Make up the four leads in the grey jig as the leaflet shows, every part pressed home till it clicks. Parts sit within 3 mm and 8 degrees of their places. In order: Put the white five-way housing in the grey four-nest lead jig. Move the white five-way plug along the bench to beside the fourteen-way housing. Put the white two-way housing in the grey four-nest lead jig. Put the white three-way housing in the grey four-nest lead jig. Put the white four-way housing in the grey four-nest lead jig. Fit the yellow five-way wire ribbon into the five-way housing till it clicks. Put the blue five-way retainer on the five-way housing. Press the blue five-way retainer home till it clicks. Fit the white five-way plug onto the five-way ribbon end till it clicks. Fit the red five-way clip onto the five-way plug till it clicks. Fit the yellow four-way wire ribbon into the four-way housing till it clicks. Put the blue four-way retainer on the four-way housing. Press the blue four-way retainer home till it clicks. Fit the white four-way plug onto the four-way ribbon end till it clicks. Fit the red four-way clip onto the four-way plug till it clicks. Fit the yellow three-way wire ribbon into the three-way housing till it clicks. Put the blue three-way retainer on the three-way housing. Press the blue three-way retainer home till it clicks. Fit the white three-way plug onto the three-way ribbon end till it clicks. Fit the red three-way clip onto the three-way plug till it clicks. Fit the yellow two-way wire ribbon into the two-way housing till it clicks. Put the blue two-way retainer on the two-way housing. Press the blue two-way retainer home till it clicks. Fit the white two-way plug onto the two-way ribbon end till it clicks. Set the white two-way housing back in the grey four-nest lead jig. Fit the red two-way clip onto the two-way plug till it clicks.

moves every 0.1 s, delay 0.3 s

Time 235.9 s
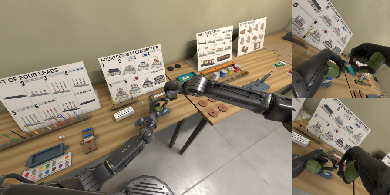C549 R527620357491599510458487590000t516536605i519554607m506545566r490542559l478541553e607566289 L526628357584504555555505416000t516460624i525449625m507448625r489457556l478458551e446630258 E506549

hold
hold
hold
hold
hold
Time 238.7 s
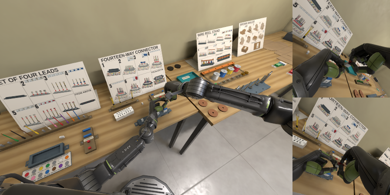C549 R527620357490598514463483591000t517536606i519554607m506545566r490542559l478541553e607568288 L526628357584504555555505416000t516460624i524448625m507448625r489457556l478458551e446630258 E506549

hold
Lt500488495
hold
hold
hold
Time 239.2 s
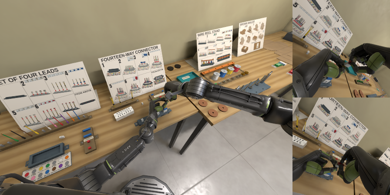C549 R527620357490599514463483591000t517536606i519554607m506545566r490542559l478541553e607568288 L526628357584504555555505416000t516460624i524448625m507448625r489457556l478458551e446630258 E506549

hold
hold
hold
hold
hold
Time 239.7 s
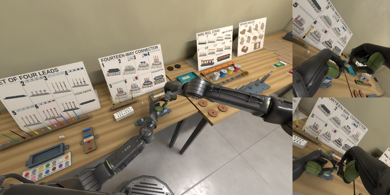C549 R527620357490599514463483591000t517536606i519554607m506545566r490542559l478541553e607568288 L526628357584504555555505416000t515460623i524449625m506448625r489457556l478458551e446630258 E506549

hold
hold
hold
hold
hold
hold
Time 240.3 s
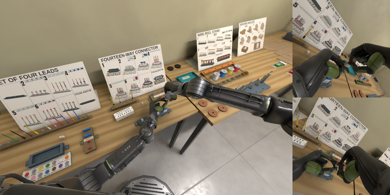C549 R527620357490599514463483591000t517536606i519554607m506545566r490542559l478541553e607568288 L526628357584504555555505416000t515460623i524449625m506448625r489457556l478458551e446630258 E506549

hold
Lt502488496i498506498
hold
hold
hold
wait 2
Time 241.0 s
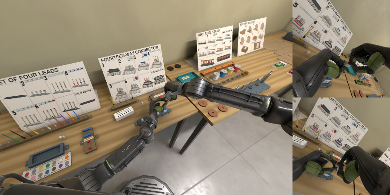C549 R527620357490599514463483591000t517536606i519554607m506545566r490542559l478541553e607568288 L526628357584504555555505416000t515460623i523448626m507448625r489457556l478458551e446630258 E506549

hold
hold
hold
hold
hold
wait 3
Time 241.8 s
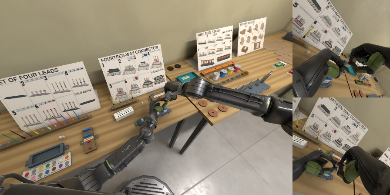C549 R527620357490599514463483591000t517536606i519554607m506545566r490542559l478541553e607568288 L526628357584504555555505416000t515460623i523448626m507448625r489457556l478458551e446630258 E506549

hold
hold
hold
hold
hold
hold
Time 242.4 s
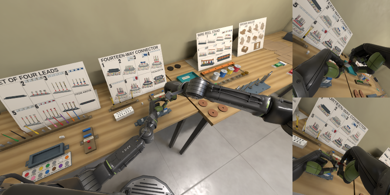C549 R527620357490599514463483591000t517536606i519554607m506545566r490542559l478541553e607568288 L526628357584504555555505416000t515460623i523448626m507448625r489457556l478458551e446630258 E506549

hold
hold
hold
hold
hold
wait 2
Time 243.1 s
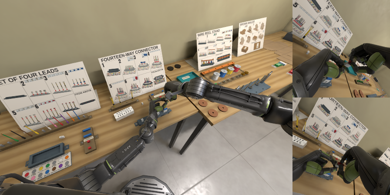C549 R527620357490599514463483591000t517536606i519554607m506545566r490542559l478541553e607568288 L526628357584504555555505416000t515460623i523448626m507448625r489457556l478458551e446630258 E506549

hold
hold
hold
hold
hold
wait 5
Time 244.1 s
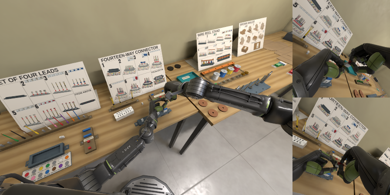C549 R527620357490599514463483591000t517536606i519554607m506545566r490542559l478541553e607568288 L526628357584504555555505416000t515460623i523448626m507448625r489457556l478458551e446630258 E506549

hold
hold
hold
hold
hold
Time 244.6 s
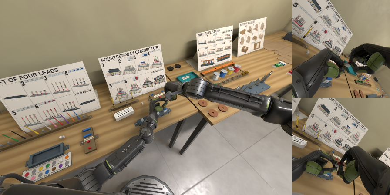C549 R527620357490599514463483591000t517536606i519554607m506545566r490542559l478541553e607568288 L526628357584504555555505416000t515460623i523448626m507448625r489457556l478458551e446630258 E506549

hold
hold
R499499499502500500500
hold
R500500499501500501500
R499501499
